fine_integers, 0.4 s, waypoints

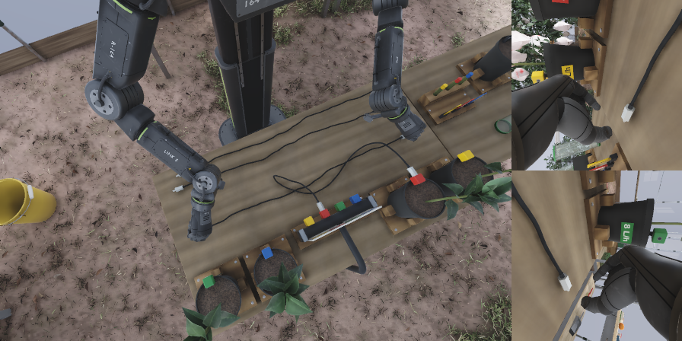R 439 -421 58, 0 -71 -71, 100 0 -1, 17, tips 13 19 104, 13 60 105, 5 37 62, -8 34 56, -18 32 50. L 436 376 58, 0 71 -70, -100 0 0, 17, tips 12 -18 104, 12 -60 105, 6 -36 62, -8 -34 55, -18 -33 50. Base. Camera 548 -242 809, -26 10 -96, 42 91 -2
43891,-42068,5833,17554,17665,-7341,1717,1280,1870,10450,1264,6036,10508,539,3659,6220,-835,3372,5557,-1803,3234,5009,43614,37639,5770,-17579,17587,7324,1709,1233,-1848,10447,1241,-6019,10490,555,-3615,6195,-833,-3425,5510,-1798,-3309,4990,0,0,0

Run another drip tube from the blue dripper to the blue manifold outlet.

43851,-42125,4470,17595,17631,-7329,1741,1200,1844,10460,1261,5992,10503,536,3637,6177,-849,3360,5471,-1765,3272,4979,43574,37665,4482,-17666,17546,7292,1691,1230,-1859,10447,1235,-5980,10487,552,-3618,6208,-837,-3439,5486,-1778,-3311,4995,1,8,1
